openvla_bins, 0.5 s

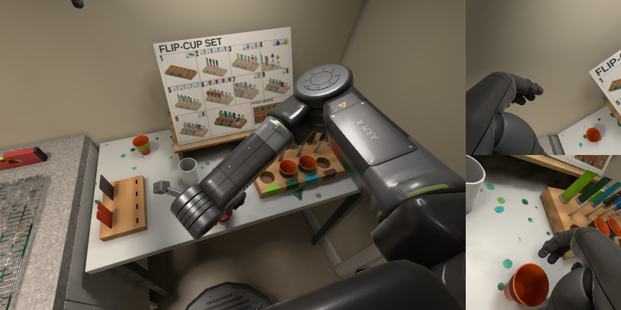R -28 142 578, -1 64 77, 44 -69 57, 70, tips 15 4 125, 24 89 126, 6 89 125, -10 40 66, -22 39 59. L -261 -286 369, 0 64 77, 29 74 -61, 96, tips 15 12 123, 21 -106 124, 4 -106 125, -13 -107 122, -28 -104 102. Base. Head -17 50. Camera 617, 0 -64 -77

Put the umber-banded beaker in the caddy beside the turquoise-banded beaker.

128 136 138 128 128 128 177 128 130 128 128 126 128 128 125 128 128 128 128 128 128 128 128 128 128 128 128 128 255 128 128 128 128 128 128 128 128 128 128 128 128 128 128 128 128 128 128 128 128
